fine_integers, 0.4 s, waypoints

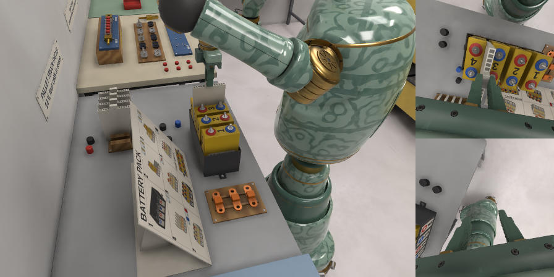R 364 -216 214, 1 0 -100, -17 -98 0, 51. L 375 107 256, 0 2 -100, -65 76 1, 11. Base. Camera 8 863 772, 32 -66 -68, -89 -45 1
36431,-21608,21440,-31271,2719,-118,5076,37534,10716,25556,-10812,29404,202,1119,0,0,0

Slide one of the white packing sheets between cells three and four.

36446,-21593,21433,-31271,2719,-112,5075,37601,10747,18273,-10803,29401,173,858,10,-8,-3
